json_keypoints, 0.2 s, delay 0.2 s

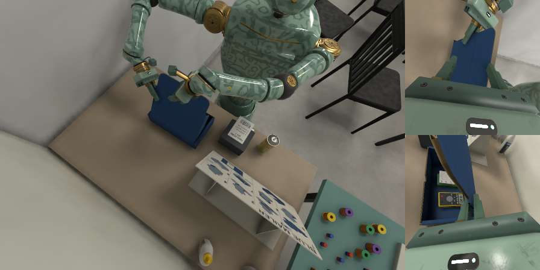R 474 -355 175, 46 68 -57, 83 -12 54, 7. L 473 -250 294, -15 -58 -80, -98 18 6, 69. Base. Camera 828 -42 897, -35 -8 -93, -38 92 7
{"right": {"points": [418.2, -436.8, 243.5, 462.3, -353.7, 167.8, 485.1, -356.9, 182.5]}, "left": {"points": [491.9, -179.7, 389.5, 429.5, -241.7, 296.4, 517.3, -257.4, 290.9]}, "base": [0.0, 0.0, 0.000]}

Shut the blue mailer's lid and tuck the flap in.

{"right": {"points": [419.0, -435.9, 243.4, 463.0, -352.9, 167.4, 486.3, -356.2, 182.4]}, "left": {"points": [469.1, -174.8, 345.3, 407.5, -237.1, 252.1, 494.8, -252.7, 247.1]}, "base": [0.0, 0.0, -0.001]}
